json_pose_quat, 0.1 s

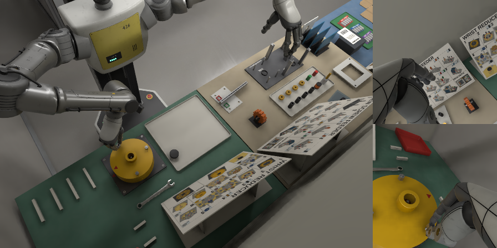R 462 -233 94, -1 0 -100, 53 -85 0, 1, tips 16 38 134, 18 62 136, 7 49 68, -11 46 60. L 591 382 405, 0 0 -100, -100 0 0, 104, tips 9 10 133, 25 -112 135, 7 -113 135, -11 -113 131. Base. Camera 915 -279 1025, -35 31 -88, 60 80 4
{"right": {"position": [0.462, -0.233, 0.094], "rotation": [0.000, 0.962, 0.273, -0.003], "gripper": 0.001, "thumb": [0.016, 0.038, 0.134], "index": [0.018, 0.062, 0.136], "middle": [0.007, 0.049, 0.068], "ring": [-0.011, 0.046, 0.060]}, "left": {"position": [0.591, 0.382, 0.405], "rotation": [0.001, 0.707, -0.707, -0.001], "gripper": 0.104, "thumb": [0.009, 0.010, 0.133], "index": [0.025, -0.112, 0.135], "middle": [0.007, -0.113, 0.135], "ring": [-0.011, -0.113, 0.131]}, "base": [0.000, 0.000, 0.000]}

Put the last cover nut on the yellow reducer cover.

{"right": {"position": [0.462, -0.233, 0.090], "gripper": 0.000, "thumb": [0.017, 0.049, 0.130], "index": [0.019, 0.050, 0.132], "middle": [0.007, 0.048, 0.068]}}
